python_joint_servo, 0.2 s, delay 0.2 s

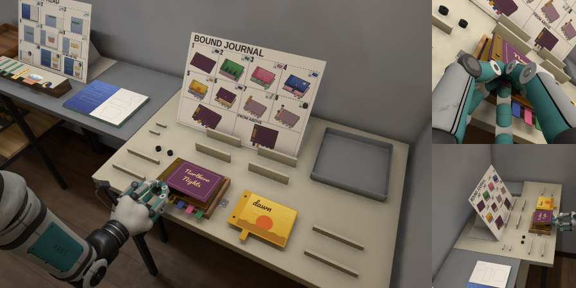R joints -48 34 139 23 -73 105, 501 343 76, 89 41 -18, 35 -89 -30, 6, tips 0 -11 145, 5 -1 146, 8 9 145, -6 8 145, -9 -3 144. Torso joints 579. Base. Camera 347 -121 703, 41 56 -72, 78 -62 -3
arm.servo_j([-0.832, 0.594, 2.418, 0.409, -1.277, 1.827])
arm.gripper.move(0.006)
arm.move_thumb(0.000, -0.011, 0.145)
arm.move_index(0.005, -0.001, 0.146)
arm.move_middle(0.008, 0.009, 0.145)
arm.move_ring(-0.006, 0.008, 0.145)
arm.move_little(-0.009, -0.003, 0.144)
torso.move(0.579)
base.move(0.000, 0.000, 0.000)

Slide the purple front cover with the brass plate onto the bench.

arm.servo_j([-0.890, 0.597, 2.396, 0.471, -1.265, 1.811])
arm.gripper.move(0.009)
arm.move_thumb(0.001, 0.008, 0.132)
arm.move_index(-0.021, 0.007, 0.122)
arm.move_middle(-0.009, -0.011, 0.126)
arm.move_ring(0.009, -0.012, 0.126)
arm.move_little(0.014, 0.003, 0.127)
